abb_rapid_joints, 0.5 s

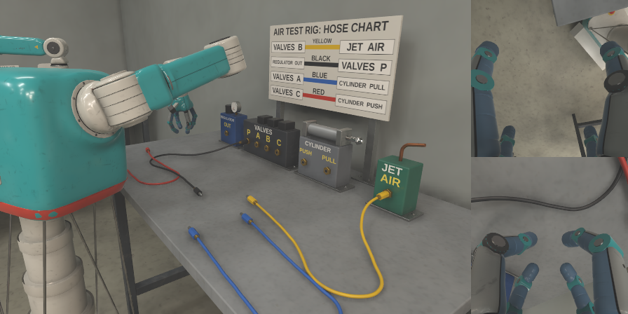R joints 101 42 -88 92 95 -73 10, 516 -91 102, 19 6 -98, 47 87 14, 40, tips 0 -27 123, 27 0 123, 0 27 123, -27 0 123. L joints 104 89 -87 123 -69 86 -37, 370 328 169, 0 0 -100, 0 -100 0, 126, tips 0 73 123, 73 0 123, 0 -73 123, -73 0 123. Torso joints 383. Base. Camera -478 -793 385, 85 42 -31, 44 -90 -1
T_ROB_R: MoveAbsJ [101.5,41.9,-87.6,91.9,95.4,-72.9,9.5], vmax, fine, tool0;
T_ROB_R: g_MoveTo 40.4;
T_ROB_R: Set_thumb [0.0,-26.9,123.3];
T_ROB_R: Set_index [27.1,0.0,123.1];
T_ROB_R: Set_middle [0.0,26.8,123.2];
T_ROB_R: Set_ring [-26.8,0.0,122.9];
T_ROB_L: MoveAbsJ [104.4,89.5,-87.1,123.1,-69.1,86.2,-36.7], vmax, fine, tool0;
T_ROB_L: g_MoveTo 126.1;
T_ROB_L: Set_thumb [0.0,72.7,123.1];
T_ROB_L: Set_index [72.8,0.0,123.1];
T_ROB_L: Set_middle [0.0,-72.8,123.1];
T_ROB_L: Set_ring [-72.8,0.0,123.1];
Set_torso [382.5];
Set_base [0.0,0.0,0.0];

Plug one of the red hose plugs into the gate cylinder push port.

T_ROB_R: MoveAbsJ [101.5,26.0,-85.7,83.9,95.8,-70.7,-9.2], vmax, fine, tool0;
T_ROB_R: Set_thumb [0.0,-26.8,123.5];
T_ROB_R: Set_index [27.0,0.0,123.3];
T_ROB_R: Set_middle [0.0,27.4,123.4];
T_ROB_R: Set_ring [-27.1,0.0,123.1];
T_ROB_L: MoveAbsJ [104.5,89.4,-87.1,123.1,-69.0,86.3,-36.6], vmax, fine, tool0;
